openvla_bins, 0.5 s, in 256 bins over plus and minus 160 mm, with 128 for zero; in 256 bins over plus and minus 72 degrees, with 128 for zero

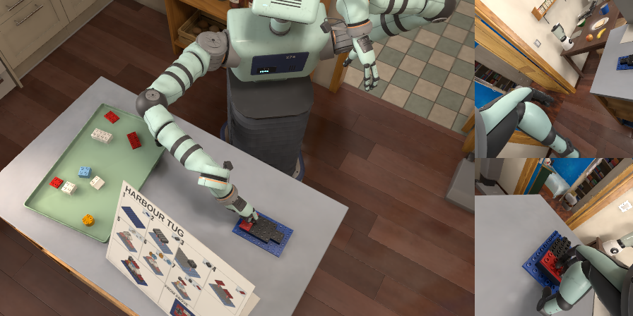R 14 174 1259, -7 47 88, 85 49 -20, 24, tips 13 13 91, 14 63 90, 5 36 62. L 328 -226 1146, -1 52 86, -52 -73 44, 81, tips 13 10 103, 18 -89 104, 3 -90 105. Base. Camera 1199, 0 -51 -86

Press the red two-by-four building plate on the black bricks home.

128 118 109 128 128 128 96 128 128 128 128 130 127 128 128 128 128 129 128 128 128 128 255 128 128 128 128 128 128 128 128 128 128 128 128
